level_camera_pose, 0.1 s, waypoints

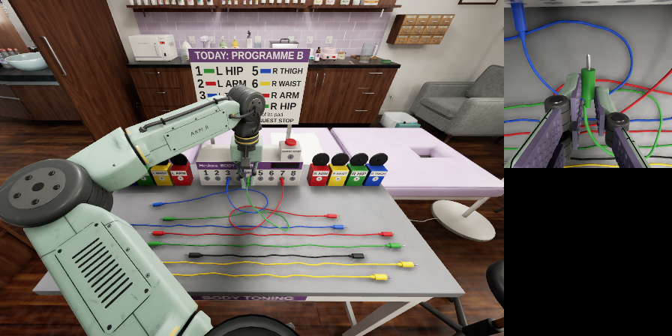R -13 400 433, 1 100 3, 100 -1 -3, 12. Base. Head 0 39. Camera 511, 0 63 78, 100 0 0
R497600358501600503600499497012 B500500500 E500500

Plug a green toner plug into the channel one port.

R474603359500600502600500494000 E499500
